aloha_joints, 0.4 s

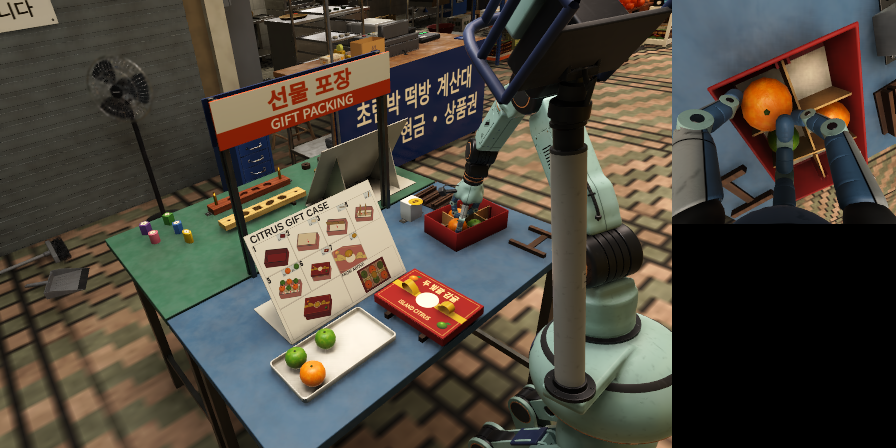R joints 24 22 110 20 30 18, 449 -184 72, 20 2 -98, 50 -86 8, 41, tips 0 -59 150, 11 10 148, 11 -6 126. Torso joints 221. Base. Camera -350 893 877, 69 -50 -52, -63 -77 -9
[0.426, 0.391, 1.917, 0.356, 0.522, 0.323, 0.29, 0.000, -0.059, 0.150, 0.011, 0.010, 0.148, 0.011, -0.006, 0.126, 0.221, 0.000, 0.000, 0.000]

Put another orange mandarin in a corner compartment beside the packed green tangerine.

[0.425, 0.407, 1.921, 0.369, 0.504, 0.309, 0.18, 0.000, -0.047, 0.150, 0.008, 0.002, 0.145, 0.010, -0.008, 0.127, 0.221, 0.000, 0.000, 0.000]
